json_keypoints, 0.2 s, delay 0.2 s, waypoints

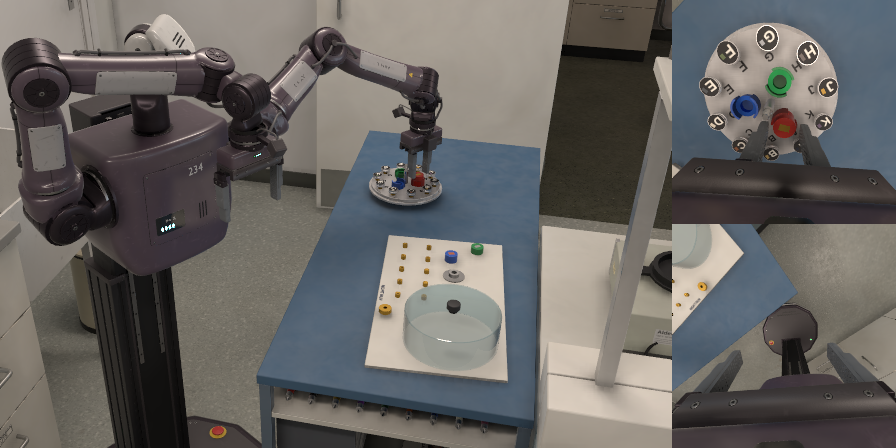R 305 38 1217, 0 0 -100, 0 -100 0, 110. L 110 777 951, 0 0 -100, 13 99 0, 39. Base. Camera 1333 -785 1952, -60 61 -51, 71 71 1
{"right": {"points": [305.4, 38.1, 1336.5, 305.2, 102.7, 1216.3, 305.3, -27.3, 1216.7]}, "left": {"points": [110.3, 776.5, 1071.4, 114.2, 806.0, 951.4, 106.4, 747.3, 951.3]}, "base": [0.0, 0.0, 0.000]}

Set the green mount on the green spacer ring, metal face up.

{"right": {"points": [305.2, 37.9, 1336.6, 305.1, 102.7, 1216.5, 305.1, -27.3, 1216.7]}, "left": {"points": [157.8, 755.1, 1100.5, 164.4, 784.1, 980.6, 151.2, 726.3, 980.5]}, "base": [0.0, 0.1, -0.001]}
